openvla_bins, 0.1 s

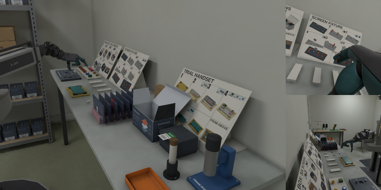R -450 -198 1583, 22 69 69, 95 -32 2, 93, tips 15 -10 122, 24 103 119, 7 105 123, -9 31 78, -18 32 70. Base. Camera 1345, 2 -94 -35

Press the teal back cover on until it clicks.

done
